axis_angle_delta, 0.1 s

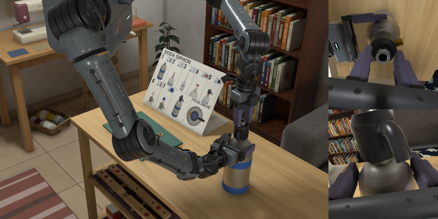R 482 80 982, 52 85 -7, 85 -52 0, 90. L 482 80 1079, 0 1 -100, 72 69 1, 40. Base. Camera 438 -1180 1847, -16 85 -51, 98 18 0

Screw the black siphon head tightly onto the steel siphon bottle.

right position: 0.0 0.0 0.0; rotation: -0.99 -0.03 -0.12 0.2; gripper: 8.1
left position: 0.0 0.0 0.0; rotation: 0.00 0.01 1.00 7.6; gripper: 0.0
base: 0.0 0.0 0.0
